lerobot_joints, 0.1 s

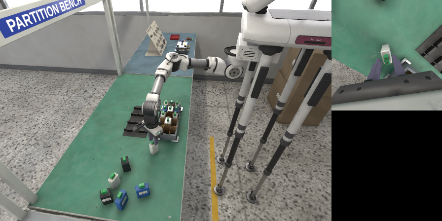R joints -13 100 -103 83 -79 79 35, 589 470 96, 1 0 -100, 86 -51 1, 31. Torso joints 651. Base. Camera 320 1067 852, 24 -73 -64, -96 -29 -2
{"j1.pos": -13.2, "j2.pos": 99.7, "j3.pos": -102.9, "j4.pos": 83.2, "j5.pos": -79.0, "j6.pos": 78.7, "j7.pos": 34.7, "grip.pos": 28, "t1.pos": 651.1, "forward.pos": 0.0, "left.pos": 0.0, "turn_left.pos": 0.0}

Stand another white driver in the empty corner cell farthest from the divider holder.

{"j1.pos": -13.3, "j2.pos": 99.4, "j3.pos": -103.1, "j4.pos": 83.1, "j5.pos": -79.2, "j6.pos": 78.5, "j7.pos": 34.5, "grip.pos": 0, "t1.pos": 651.2, "forward.pos": -0.2, "left.pos": -0.1, "turn_left.pos": 0.0}
